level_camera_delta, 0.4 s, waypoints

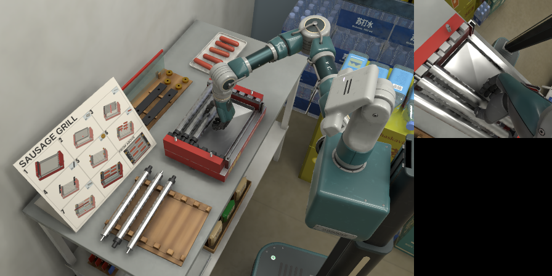R 28 1094 949, -56 78 27, 70 62 -34, 33, tips 15 23 124, 21 71 125, 4 71 125, -12 71 121, -28 73 110. Base. Camera 1196, 1 79 61, 100 -1 0

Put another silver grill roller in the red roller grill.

R504494497500500500499t500500500i500500500m500500500r500500500l500500500 B500500500
